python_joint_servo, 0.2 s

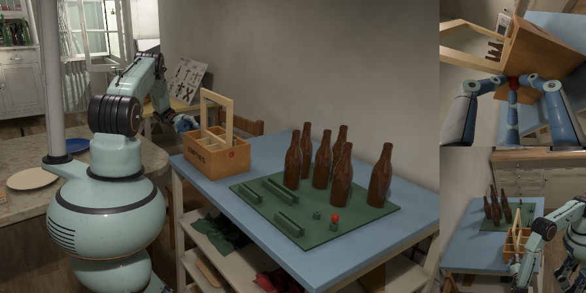R joints -28 66 73 -53 109 -15, 447 46 92, -22 -97 -10, 20 5 -98, 26, tips 0 -21 146, 18 11 146, -18 10 146. Torso joints 292. Base. Camera -635 -735 596, 78 49 -39, 53 -85 1
arm.servo_j([-0.492, 1.153, 1.275, -0.931, 1.902, -0.260])
arm.gripper.move(0.026)
arm.move_thumb(0.000, -0.021, 0.146)
arm.move_index(0.018, 0.011, 0.146)
arm.move_middle(-0.018, 0.010, 0.146)
torso.move(0.292)
base.move(0.000, 0.000, 0.000)

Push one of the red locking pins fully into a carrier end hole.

arm.servo_j([-0.496, 1.161, 1.256, -0.932, 1.911, -0.268])
arm.gripper.move(0.034)
arm.move_thumb(0.000, -0.023, 0.147)
arm.move_index(0.021, 0.013, 0.147)
arm.move_middle(-0.021, 0.012, 0.147)
